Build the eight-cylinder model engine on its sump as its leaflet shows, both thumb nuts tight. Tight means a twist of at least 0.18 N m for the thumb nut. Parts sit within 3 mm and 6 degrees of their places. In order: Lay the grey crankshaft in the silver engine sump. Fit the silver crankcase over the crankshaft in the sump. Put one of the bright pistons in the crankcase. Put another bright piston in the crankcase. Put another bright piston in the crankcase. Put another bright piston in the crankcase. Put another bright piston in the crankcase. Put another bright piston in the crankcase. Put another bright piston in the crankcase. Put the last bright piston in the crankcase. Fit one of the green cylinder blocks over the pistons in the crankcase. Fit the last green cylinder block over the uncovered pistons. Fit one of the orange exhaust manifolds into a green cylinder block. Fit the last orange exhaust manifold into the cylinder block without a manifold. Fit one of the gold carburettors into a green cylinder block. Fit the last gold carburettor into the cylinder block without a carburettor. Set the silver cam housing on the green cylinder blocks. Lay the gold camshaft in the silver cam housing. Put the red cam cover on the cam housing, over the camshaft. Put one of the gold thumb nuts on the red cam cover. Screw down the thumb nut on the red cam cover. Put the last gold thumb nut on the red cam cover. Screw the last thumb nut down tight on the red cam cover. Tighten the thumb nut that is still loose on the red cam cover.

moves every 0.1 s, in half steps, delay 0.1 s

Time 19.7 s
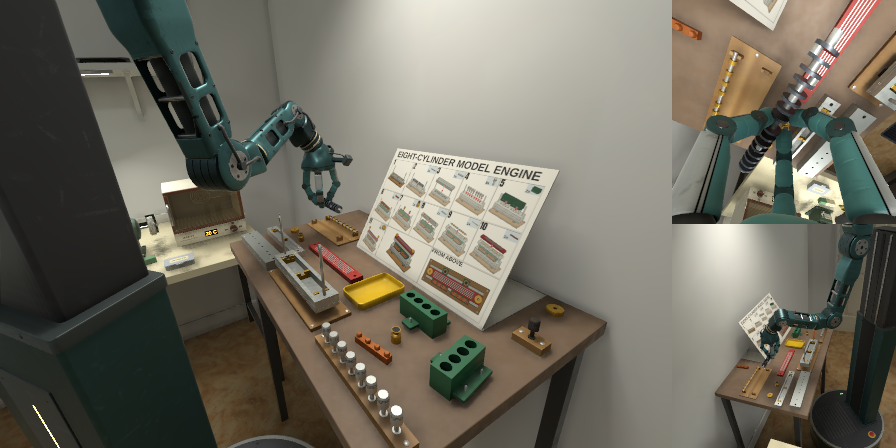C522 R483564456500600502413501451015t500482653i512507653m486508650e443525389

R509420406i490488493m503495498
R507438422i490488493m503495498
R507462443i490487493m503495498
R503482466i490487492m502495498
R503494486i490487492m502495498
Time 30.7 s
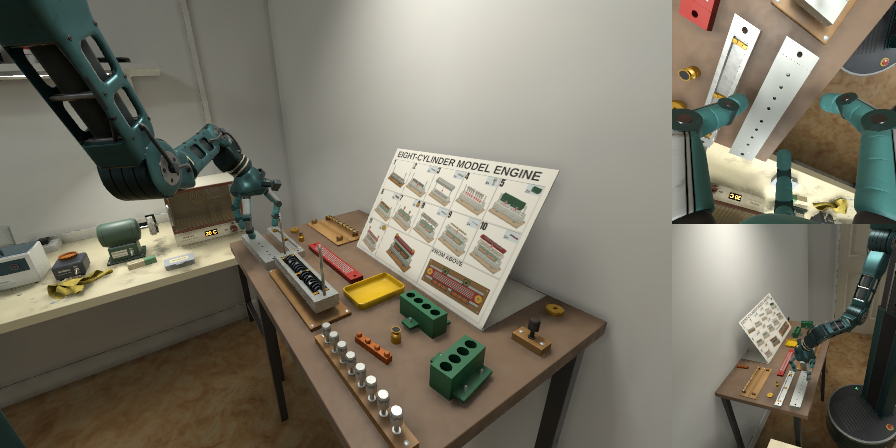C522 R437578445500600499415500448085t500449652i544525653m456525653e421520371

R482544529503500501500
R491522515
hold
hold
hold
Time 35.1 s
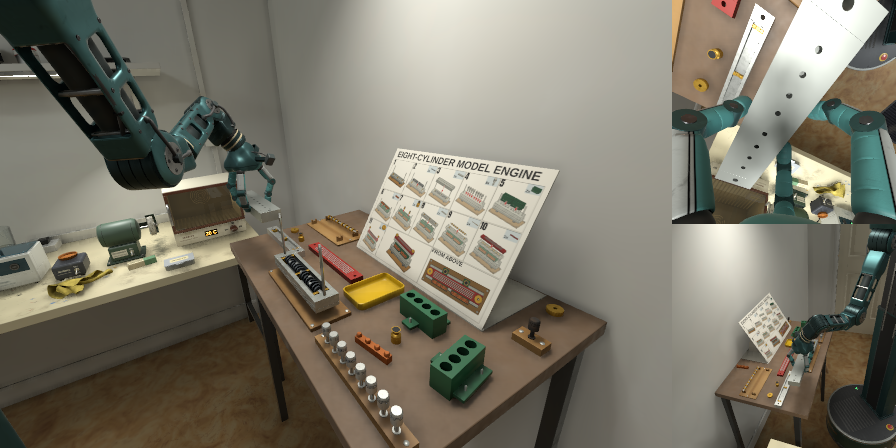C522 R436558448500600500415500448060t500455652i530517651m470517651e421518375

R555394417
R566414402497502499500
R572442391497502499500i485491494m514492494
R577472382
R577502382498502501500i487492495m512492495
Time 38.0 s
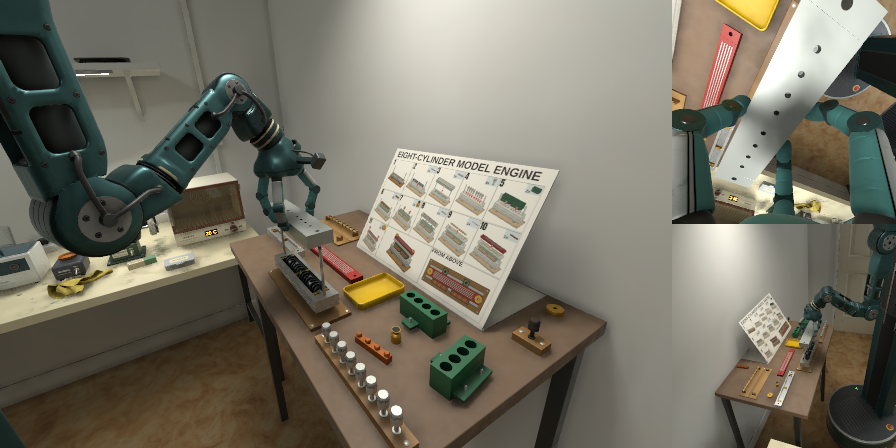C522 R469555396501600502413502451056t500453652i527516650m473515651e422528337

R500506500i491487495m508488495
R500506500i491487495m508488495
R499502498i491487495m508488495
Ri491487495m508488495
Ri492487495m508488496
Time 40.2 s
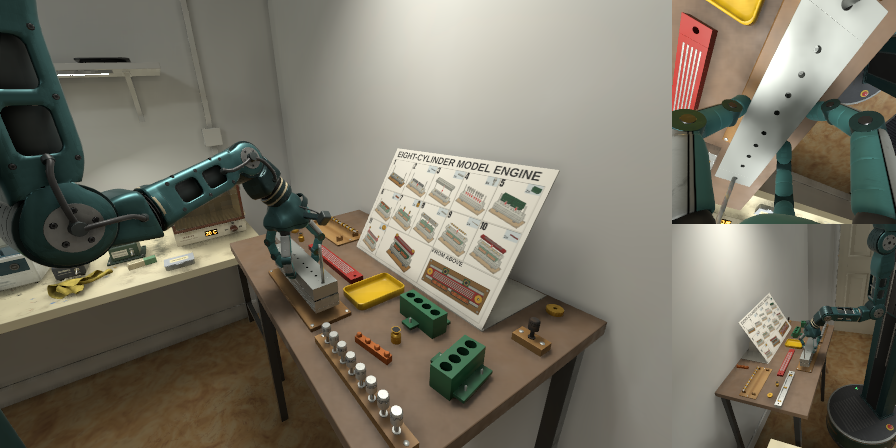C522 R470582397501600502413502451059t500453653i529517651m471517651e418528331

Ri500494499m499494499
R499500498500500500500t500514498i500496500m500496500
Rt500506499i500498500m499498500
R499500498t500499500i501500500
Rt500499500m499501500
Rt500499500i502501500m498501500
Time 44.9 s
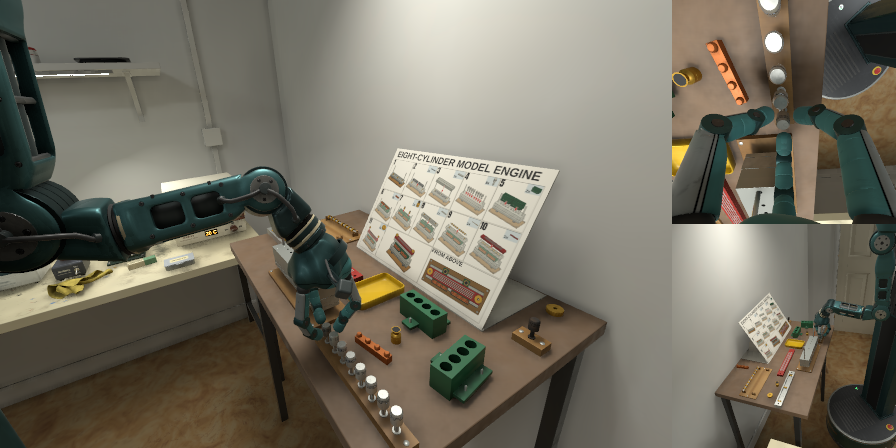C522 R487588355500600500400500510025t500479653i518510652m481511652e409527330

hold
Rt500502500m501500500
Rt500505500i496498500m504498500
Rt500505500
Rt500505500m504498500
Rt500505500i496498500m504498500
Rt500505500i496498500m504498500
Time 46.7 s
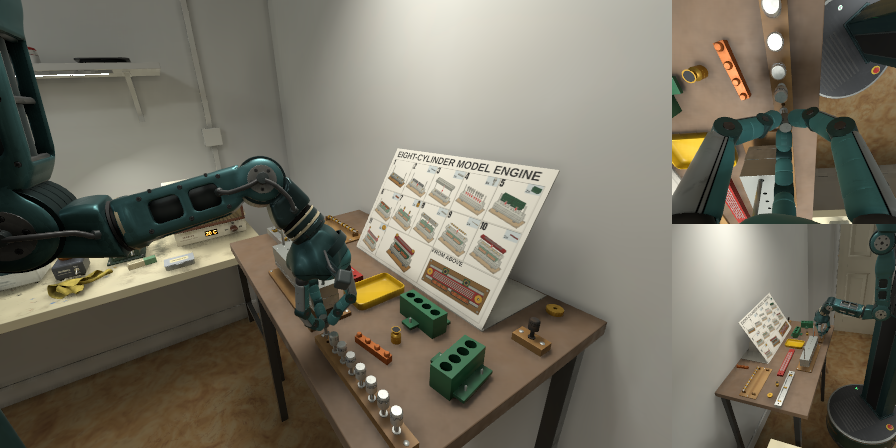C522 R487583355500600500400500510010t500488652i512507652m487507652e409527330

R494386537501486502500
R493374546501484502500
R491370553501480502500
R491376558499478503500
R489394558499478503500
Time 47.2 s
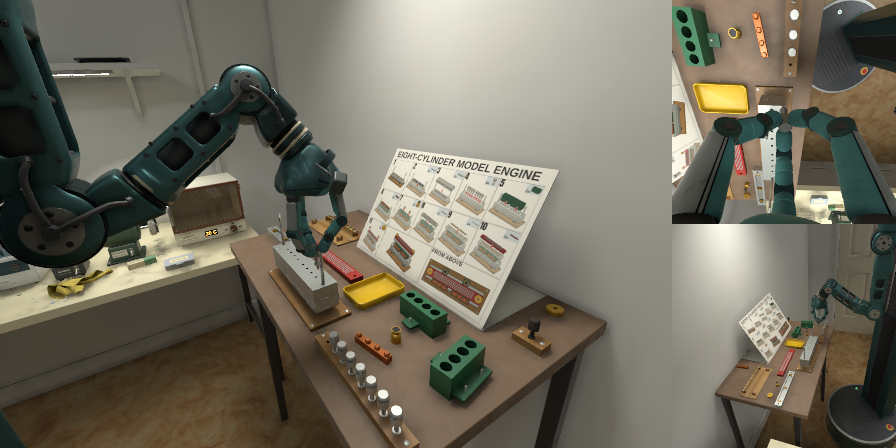C522 R485552366501600501400501496010t500488652i512507652m487507652e417528333

R491418558501480502500
R491460551501482502500
R490502545500482500500
R493552535500486500500
R495588526501490502500
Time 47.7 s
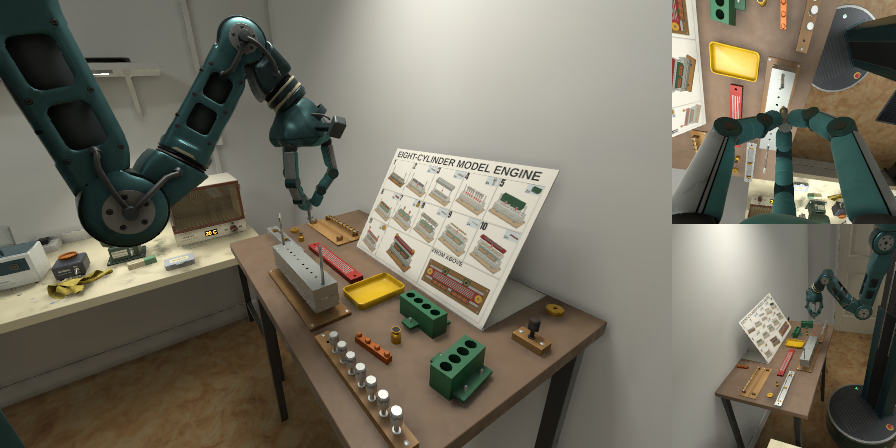C522 R483541379500600500402500479010t500488652i512507652m487507652e429527342

R497608514
R497608510502496499500
R498586505
R499560503
R500532500
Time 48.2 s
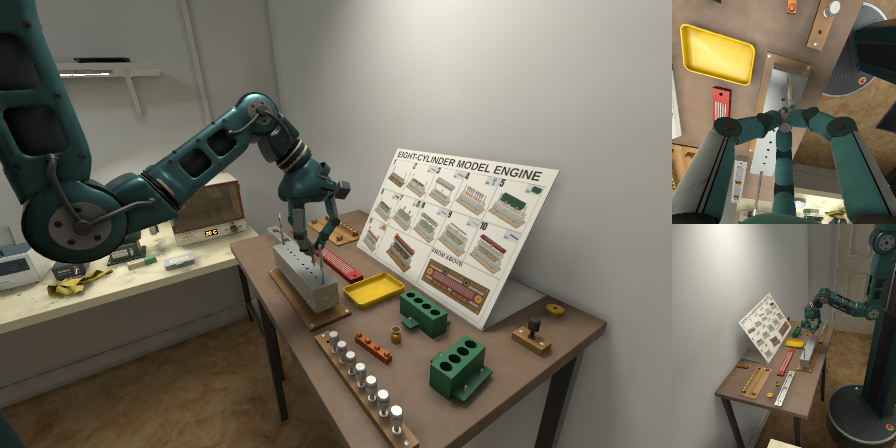C522 R482565382499600500403499475010t500488652i512507652m487507652e420528335

hold
hold
hold
R502502499496500502500
R503506501491500506500
R503510503491500506500
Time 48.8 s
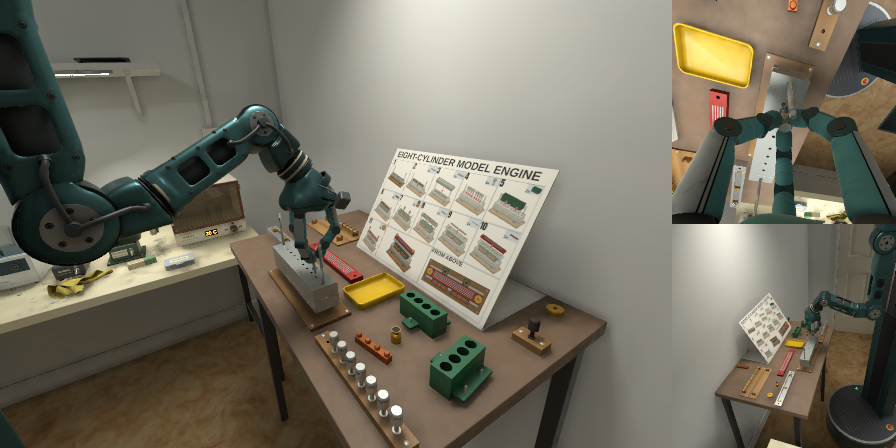C522 R482568382500600499403499475010t500488652i512507652m487507652e419528334

R503510503495500504500
R503510501
R500510500
R499508498
R499510498
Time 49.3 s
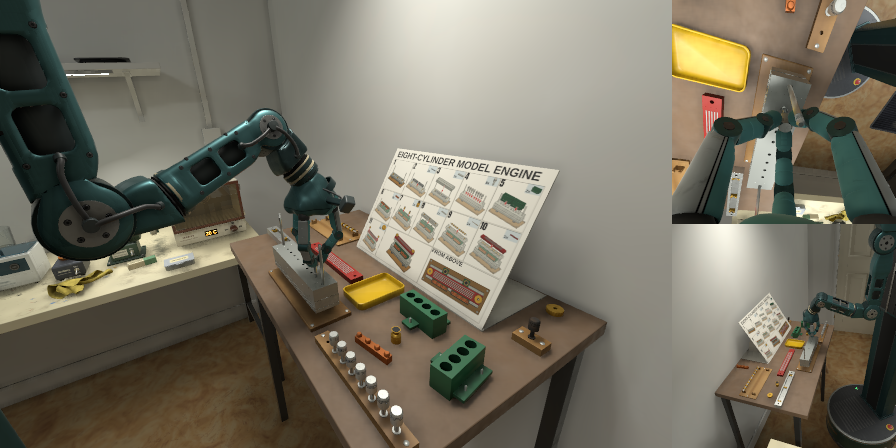C522 R483570382496600495403495475010t500488652i512507652m487507652e421528336

R500508500
hold
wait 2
Rt500504498i494497497m506497497
Rt500501500i499500500m501500500
Rt500499500i501500500m499500500
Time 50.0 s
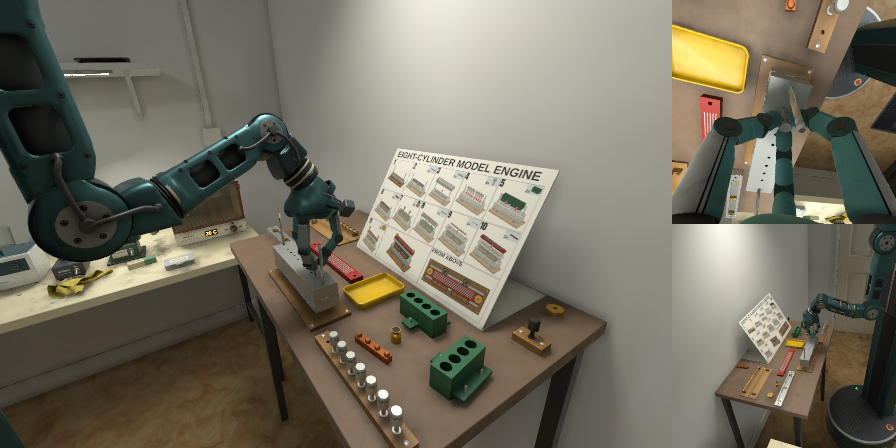C522 R483572382496600496403495475011t500488652i513507652m487507652e421528336

Rt500499500i501501500m499501500
Rt500498499i502501499m498501499
Rt500497500m498501500
Ri502501500m498501500
Rt500497500
Rt500497500
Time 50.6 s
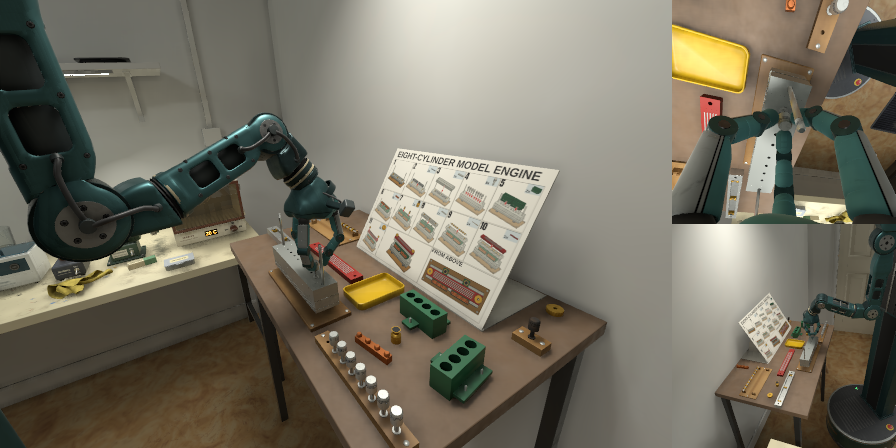C522 R483572382497600496403495475018t500484652i515509652m484509652e421528336

hold
hold
hold
R500482500
R500460500
R501430497
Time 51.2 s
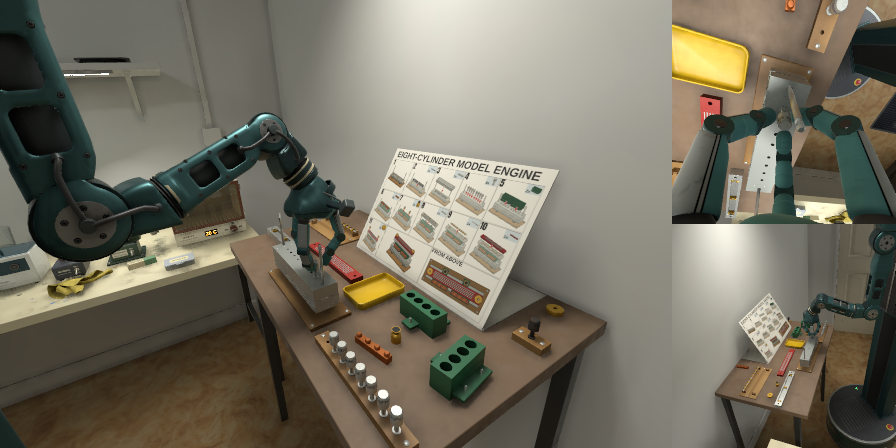C522 R483571382497600496403495475021t500481652i516509652m484509652e421528336

R501410493500502500500
R504402483500506500500
R506414472500510500500
R511448457500514500500
R514488445502516499500
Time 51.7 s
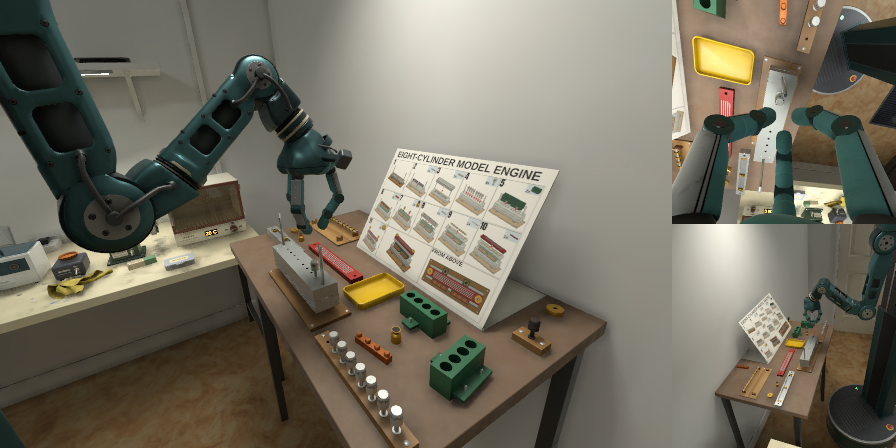C522 R483550379497600496402497479021t500481652i516509652m484509652e426528340

R515534431502520499500
R517568424501522497500
R516596422501524497500
R516608427501522497500
R516606438500520496500
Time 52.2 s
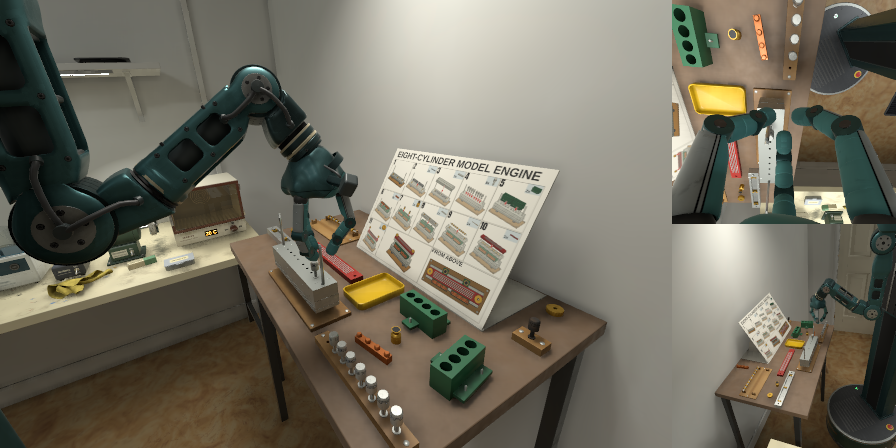C522 R487559362498600499400498496021t500481652i516509652m484509652e418528334

R513596447500516496500
R508574462500512496500
R505552474501508497500
R503526486499504498500
R502510495499502498500
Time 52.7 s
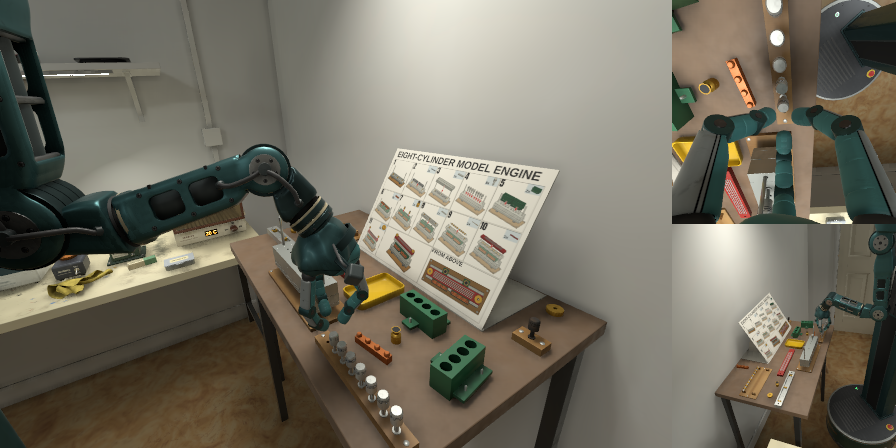C522 R490581349499600500400499509021t500481652i516509652m484509652e410527332

hold
hold
hold
hold
R501512502t500498500i503501500m498501500
R501524502
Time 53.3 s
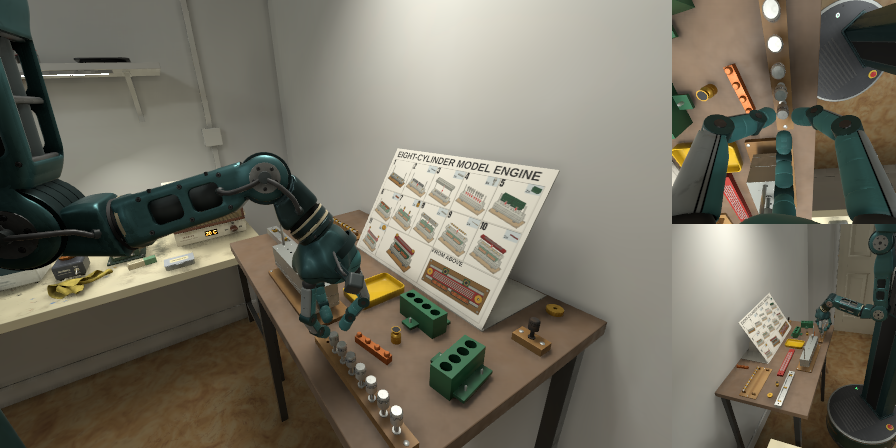C522 R490582349500600500401500510021t500481652i516509652m484509652e410527332

R501530502t500498500
R501526502
R500518500
hold
hold
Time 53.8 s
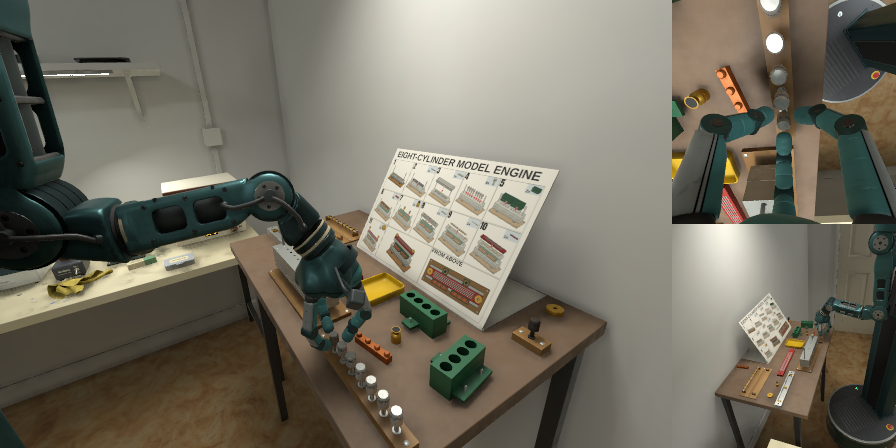C522 R491588349500600500401500510026t500479652i518511652m482510652e410527332

hold
Rt500505500i497498500m504498500
hold
Rt500505500
Rt500505500i496498500m504498500
Rt500505500m504498500
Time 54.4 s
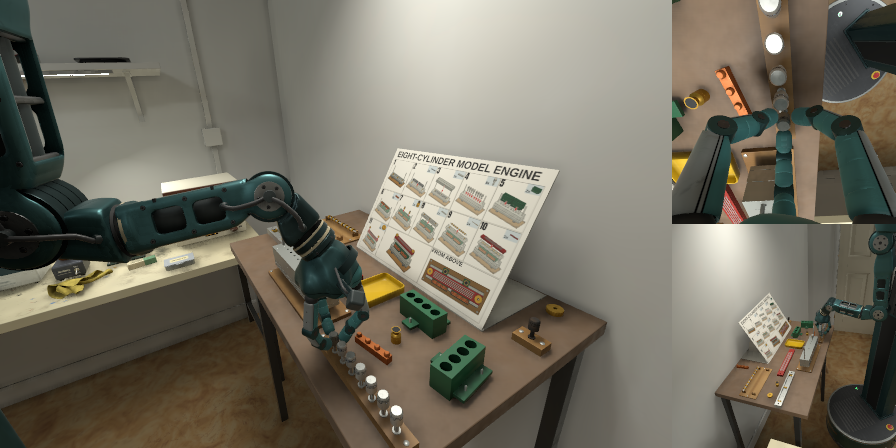C522 R491588349500600500401500510017t500484652i516509652m485508652e410527332

Rt500505500i496498500m504498500
Rt500501500i499500500m501499500
Rt500504498i495497498m505497497
Rt500507496i491495495m509495495
Rt500509495i489494493m511494493
Ri490494494
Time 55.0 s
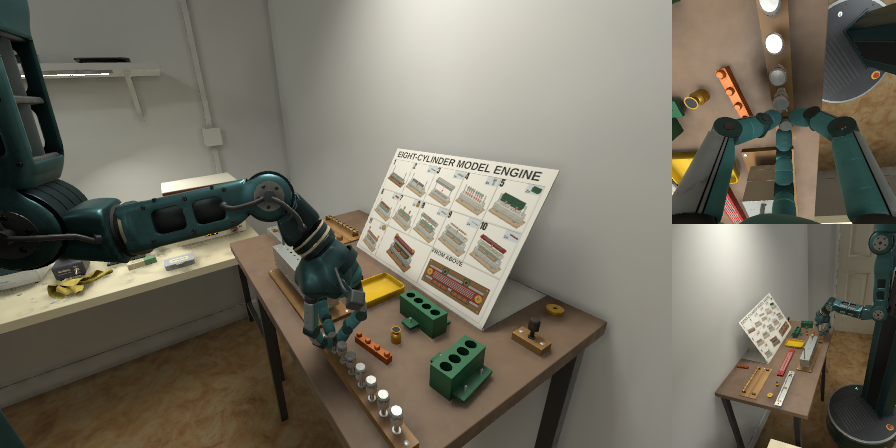C522 R491588349500600500401500510011t500488653i513508652m488507652e410527332

Rm510494494
Rt500507496
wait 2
R500480500
R499456503
R496430517500498500500
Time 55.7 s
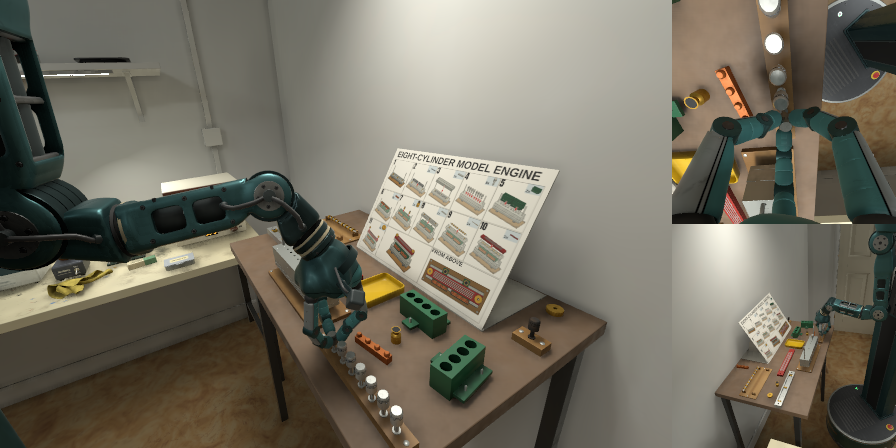C522 R491587349500600500401500510010t500488652i513507652m488507652e410527332

R491412532
R487392548500496500500
R484380561500496500500
R480374568501496502500
R478378574499494503500
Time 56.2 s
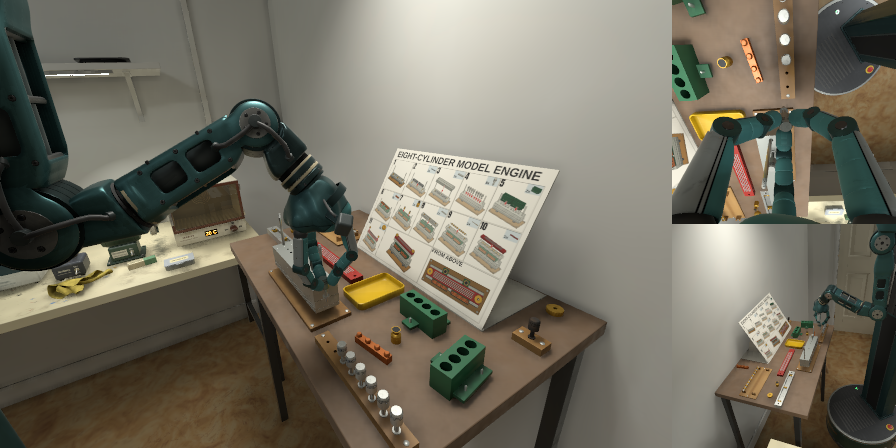C522 R488563358501600500400501508010t500488652i513507652m488507652e414528332

R476392579499494503500
R477412581501494502500
R479452576501496502500
R481494564501496502500
R484546550501496502500
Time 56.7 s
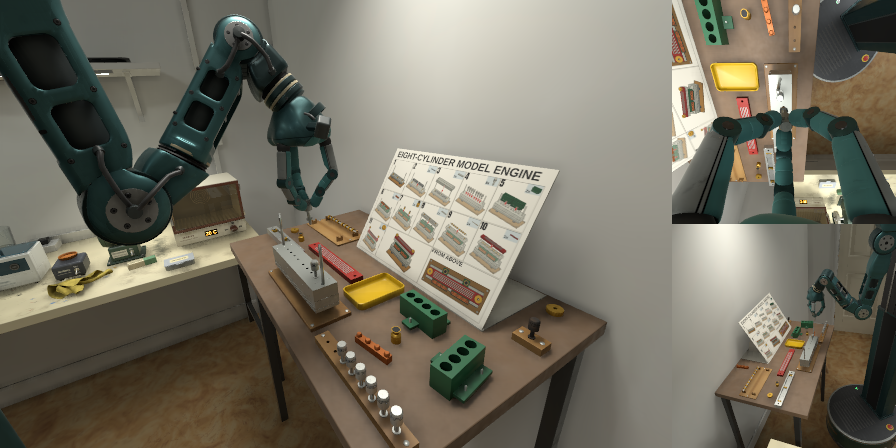C522 R482539377501600500400501503010t500488652i513507652m488507652e430527344

R487584538501496502500
R493608525
R497610514
R498592505
R498566501
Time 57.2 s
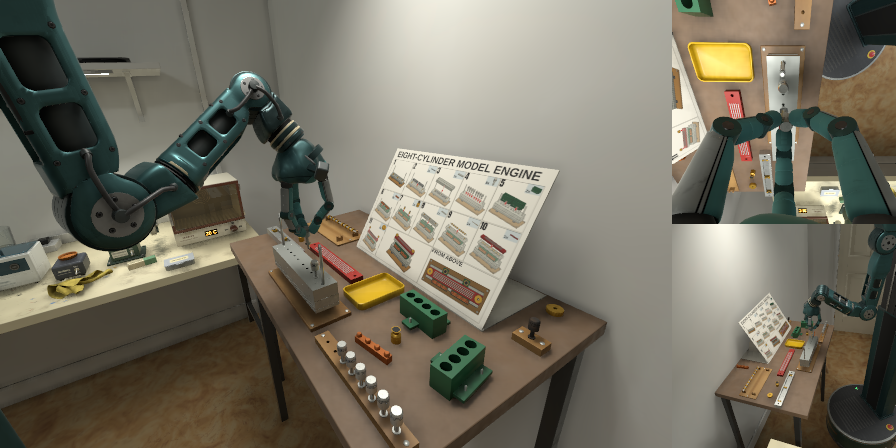C522 R480559386500600499400500501010t500488652i513507652m488507652e424528340

R500534500
hold
hold
R500500500
hold
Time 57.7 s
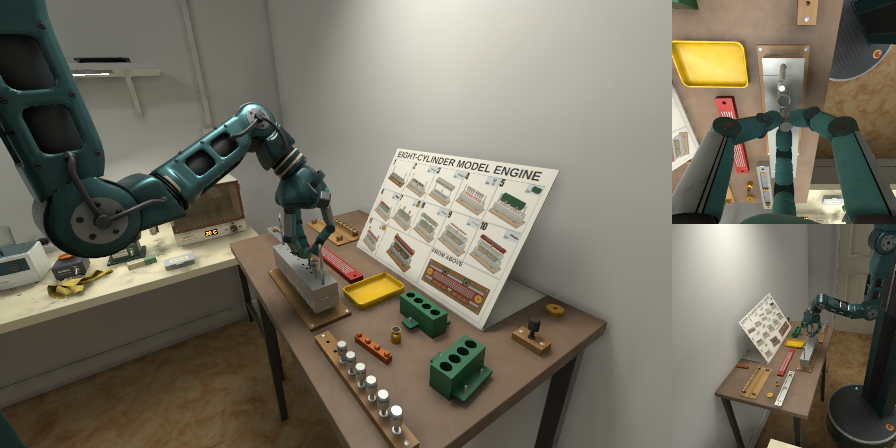C522 R480568386500600500400500501010t500488652i513507652m488507652e422528337

hold
R501502502499500503500
R503506501497500508500
R505510502496500510500
R504510500496500506500
R503510501
R500508500
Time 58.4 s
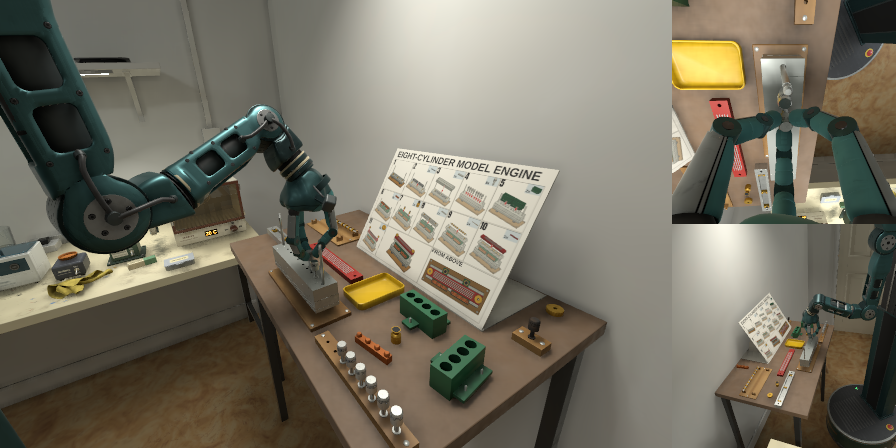C522 R480569387495600498400495501010t500488652i513507652m488507652e424528339

R497510499
R497508499
R500508500
hold
hold
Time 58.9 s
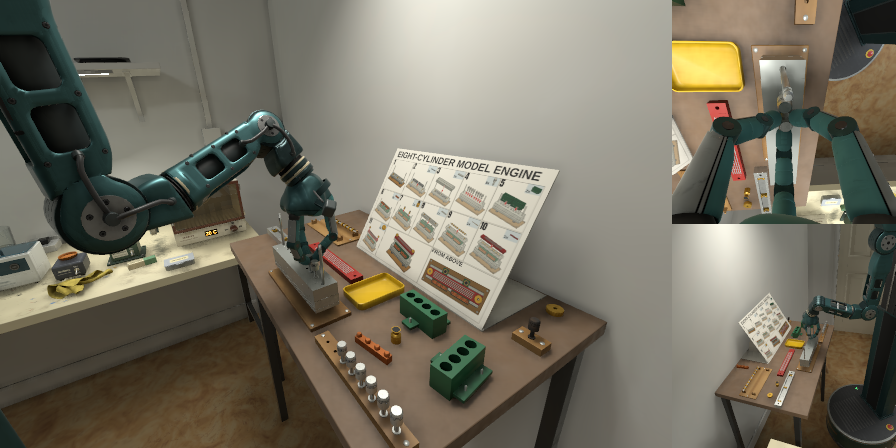C522 R480572386495600497400495501010t500488652i513507652m488507652e424528339

hold
Rt500506498i492495496m508496496
Rt500502499i497498498m503498498
Rt500499500i501500500m499500500
hold
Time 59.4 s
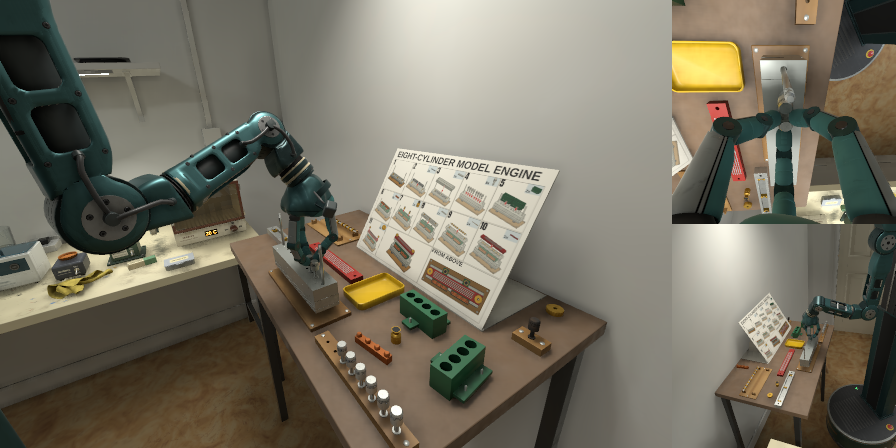C522 R480572386495600497400495501012t500487652i513508652m488507652e424528339

Rt500498500i501501500m499501500
Rt500498500i502501500m498501500
hold
Rt500497500
Rt500497500m499501500
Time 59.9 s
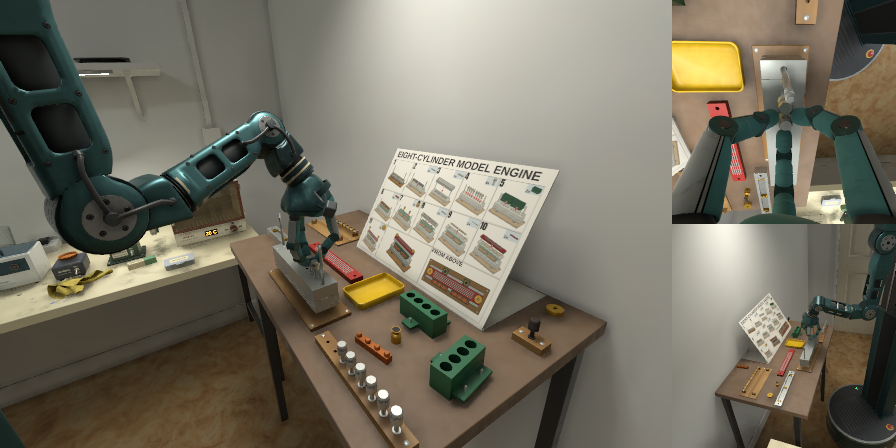C522 R480572387495600497400495501017t500485652i516509652m485509652e424528339

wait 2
Rt500499500
hold
R500498500
R500482500m499500500
R500460500
R501430497
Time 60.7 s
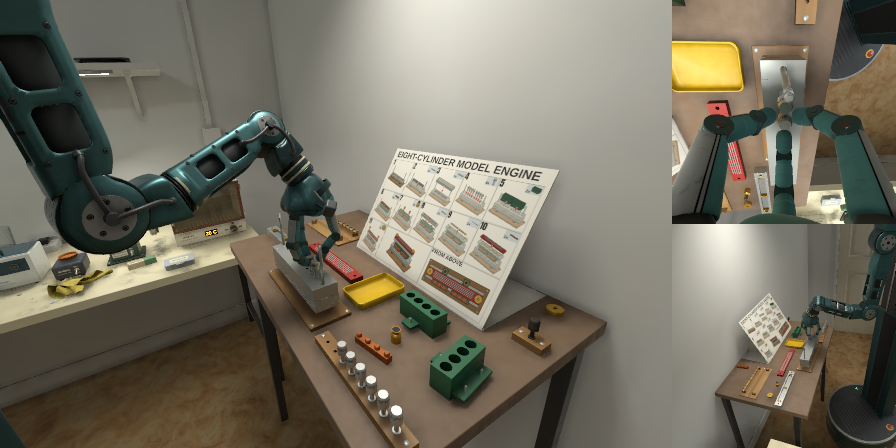C522 R480571386495600497400495501020t500481652i516509652m484509652e424528339

R503406490
R508402477500502500500
R513416462
R518452443500504500500
R522490426499504498500
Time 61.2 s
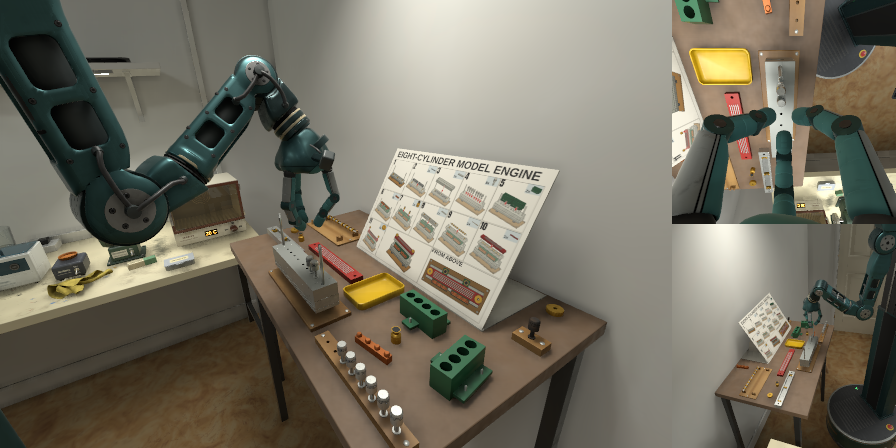C522 R481550382496600498400496502021t500481652i516509652m484509652e428527343

R529536413499506498500
R537568405500506496500
R536592403500506496500
R531604407500506496500
R523604417500504496500
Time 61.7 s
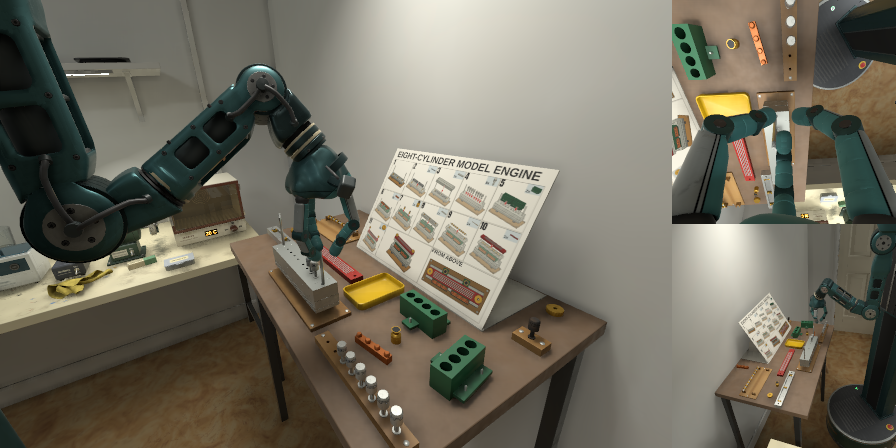C522 R489559360497600499400497506021t500481652i516509652m484509652e420528335

R516596429500504496500
R510576446
R505554464500502496500
R501530482
hold
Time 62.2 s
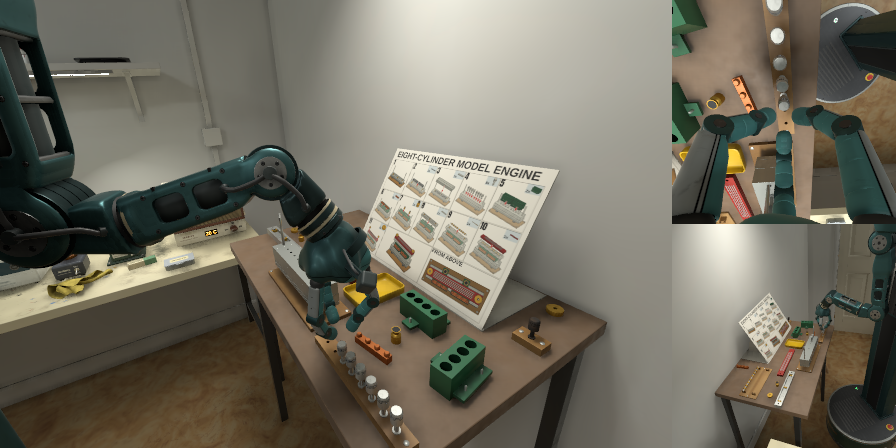C522 R493580344499600500400499509021t500481652i516509652m484509652e412528333

hold
R500500500
R500502500t500497500i502501500m498501500
R503512501
R501524502t500498500
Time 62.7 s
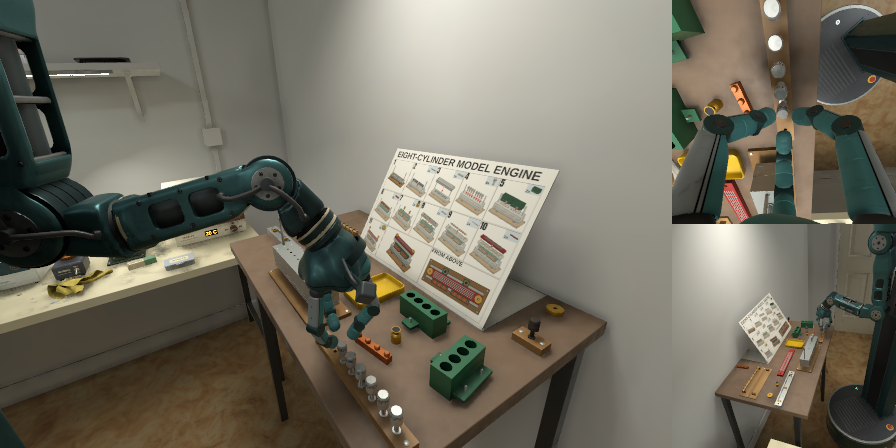C522 R493582343500600500400500510022t500481652i516509652m483510652e411528333

R501528502
R500528500
R500518500
hold
hold
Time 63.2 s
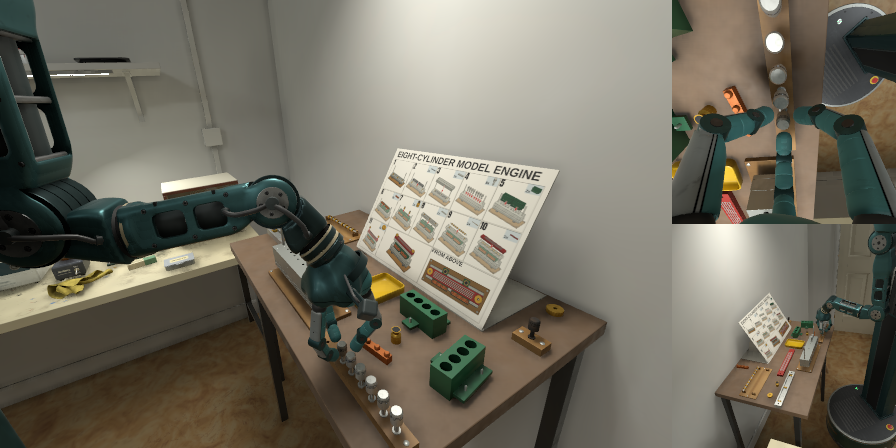C522 R494588344500600500400500510025t500479652i518510652m482510652e411528333

hold
R500500500t500505500i496498500m504498500
hold
Rm504498500
Rt500505500i496498500m504498500
Ri496498500m504498500
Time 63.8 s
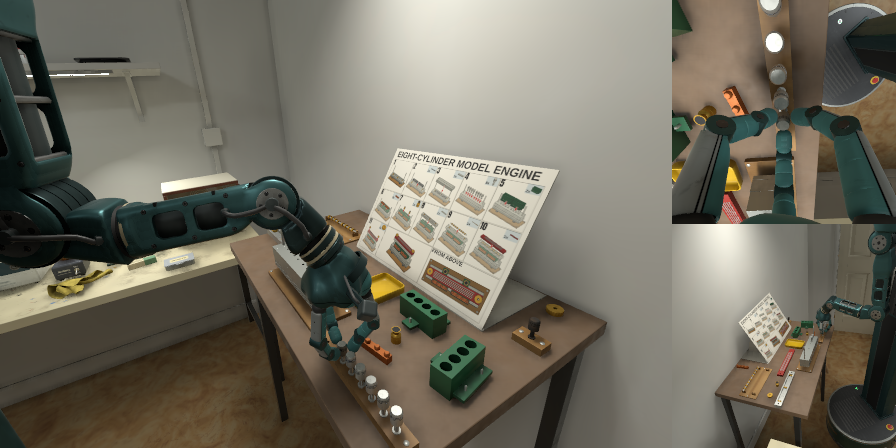C522 R494588344500600500400500510017t500483652i515509652m485509652e411528333

Rt500505500i496498500m504498500
Rt500501499i499499499m502499499
Rt500504498i495497497m506497497
Rt500507496i490495494m510494494
Rt500509496i489494494m511494494
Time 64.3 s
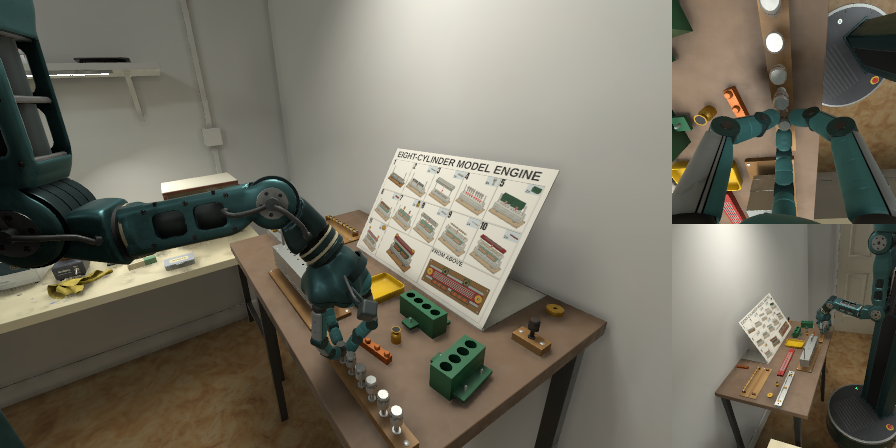C522 R494588344500600500400500510012t500486652i513507652m487507653e411528333

Rt500508496
hold
hold
R500482500
R501462502
R499442513
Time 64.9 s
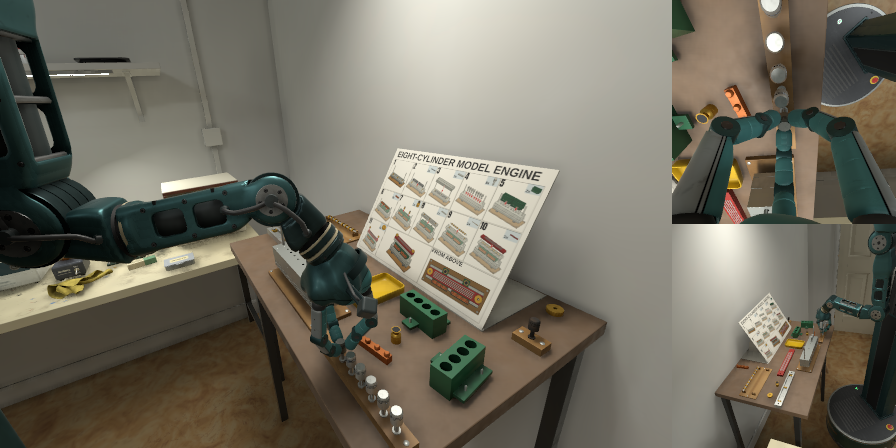C522 R494586344500600500400500510011t500487652i512507652m488507652e411528333

R495428530
R492410549501498502500
R487396564501496502500
R483390574
R476392579498496501500
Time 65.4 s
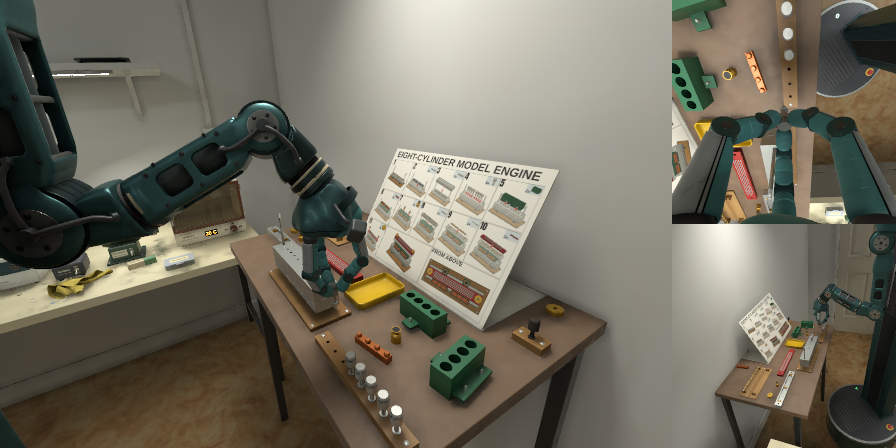C522 R491564354501600500400501508011t500487652i512507652m488507652e414528333

R469396584499494503500
R462402587501494502500
R460420588501496502500
R461444585501496502500
R468480576
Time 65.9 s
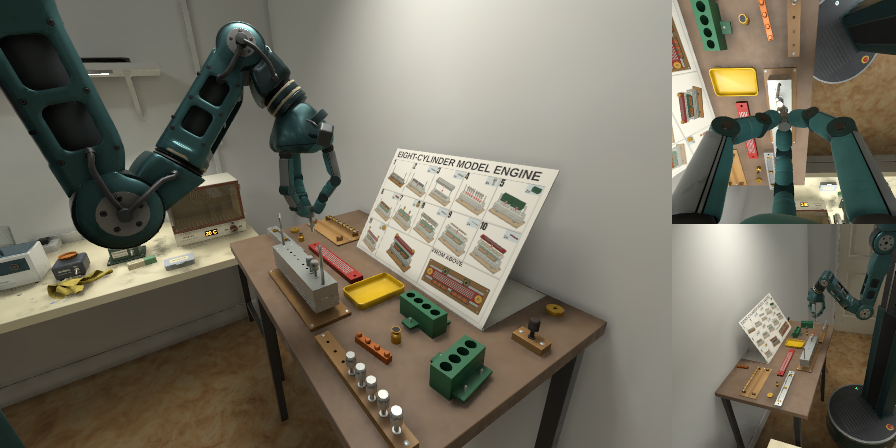C522 R483540376501600500400501504011t500487652i512507652m488507652e428528342

R475516566501496502500
R482560552
R486592540501498502500
R490608523501498502500
R495604513
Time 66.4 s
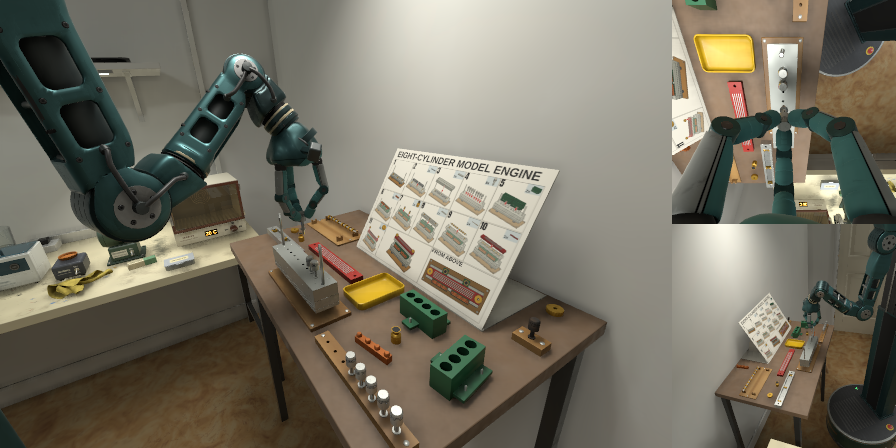C522 R477552390500600499400500502011t500487652i512507652m488507652e427527345

R498582505
R500556500
R500530500
hold
hold
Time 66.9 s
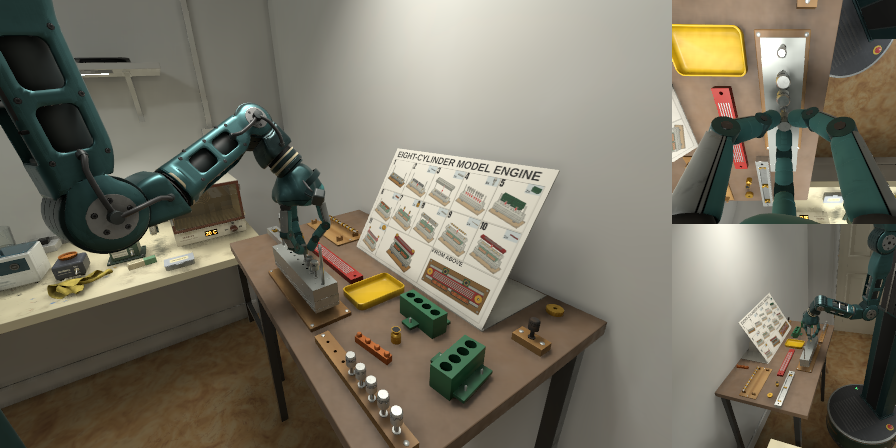C522 R477568391499600500400499501011t500487652i512507652m488507652e423528339

hold
R502502499
R502504499503500503500
R502508499504500505500
R502510499
R500510500
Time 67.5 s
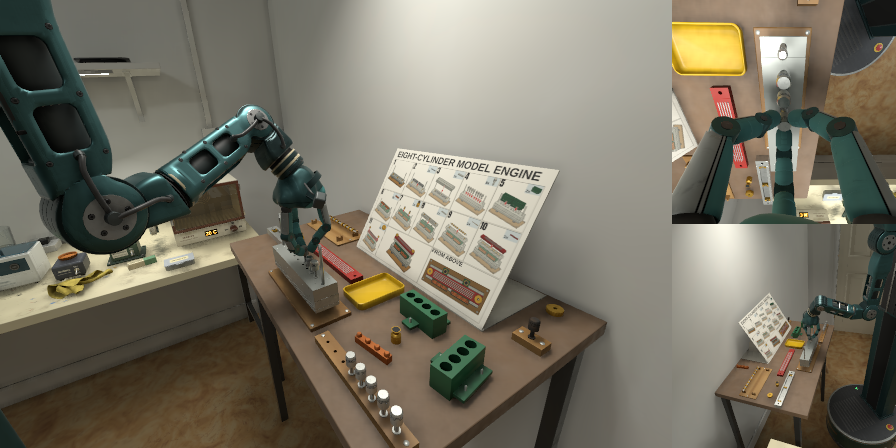C522 R477569391498600502400498501011t500487652i512507652m488507652e423528339

R500508500
R500508500
R500510500
R500508500
hold
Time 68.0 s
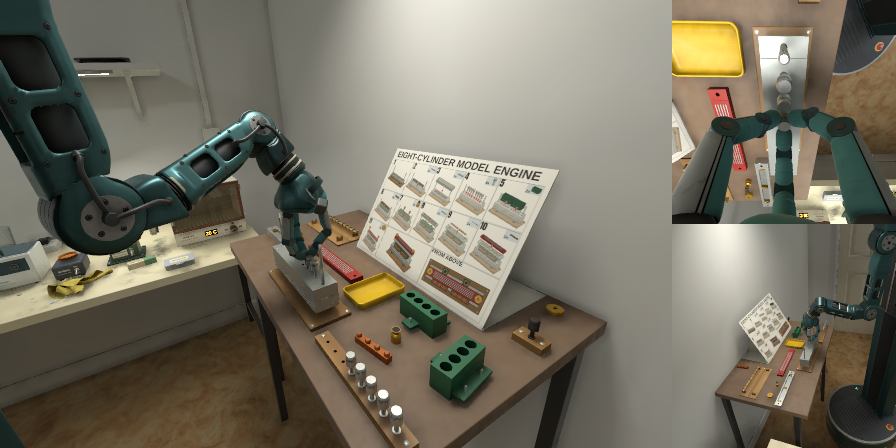C522 R477571391498600502400498501011t500487652i512507652m488507652e423528338

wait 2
Rt500504498i495497497m505497497
Rt500501500i499500500m501500500
Rt500499500i501500500m499500500
Rt500498500i501501500m499501500
Rt500498500i502501500m498501500
Rt500498500
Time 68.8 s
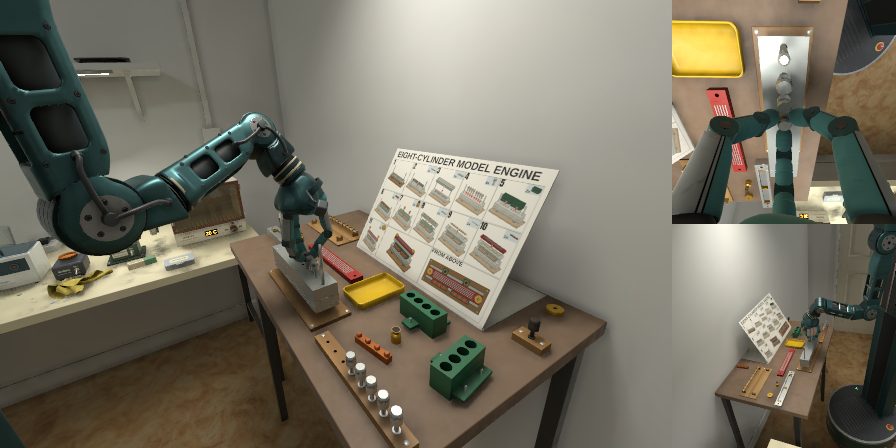C522 R477572391498600502400498501015t500485652i514508652m486508653e423528338

Ri502501500m498501500
Rt500498500
Rt500498500
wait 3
R500484500
R500462500
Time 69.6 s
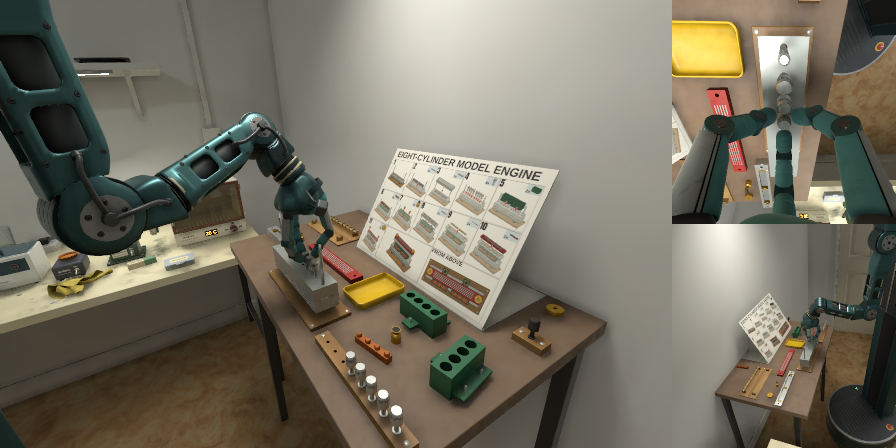C522 R477572391498600502400498501020t500482652i516509652m484509653e423528338

R501432497
R503412490
R510406477498502501500
R516416461498504501500
R528444446498506501500
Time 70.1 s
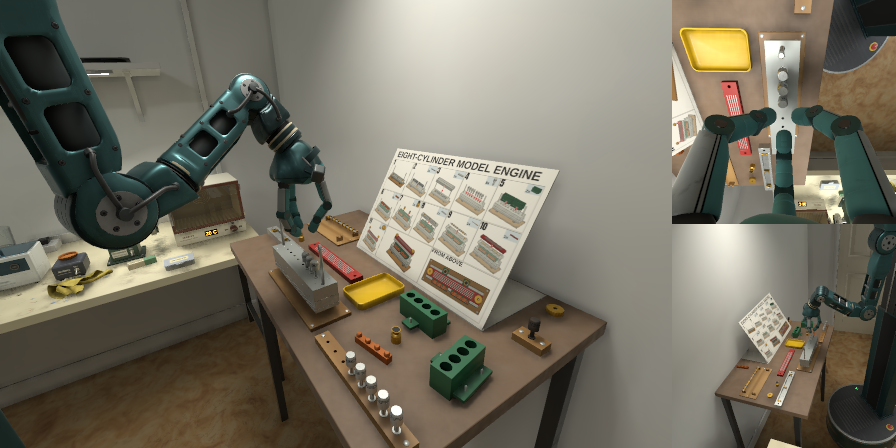C522 R478554389498600502400498502020t500481652i516509652m484509653e426528342

R536478434498508501500
R547516418497508499500
R553542407499510498500
R550564400499510498500
R543578398498510496500
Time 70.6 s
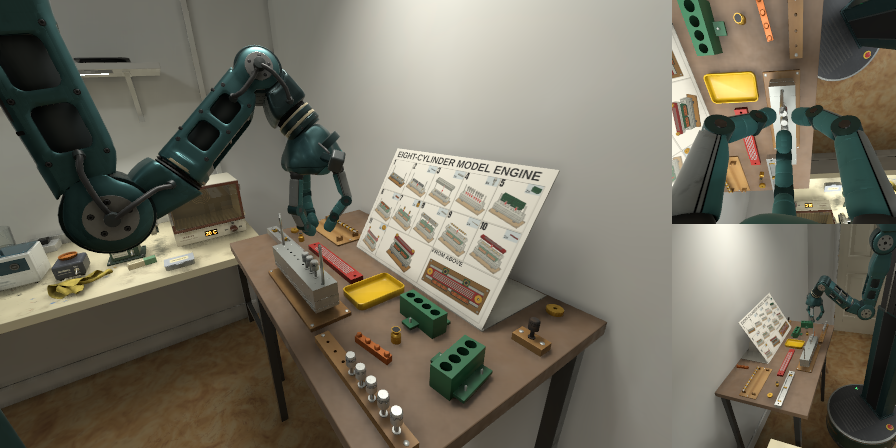C522 R488551371498600501400498508020t500481652i516509652m484509653e426528339

R533588400497508497500
R524592404497508497500
R515588416498508496500
R509580427498506496500
R504562446499504498500
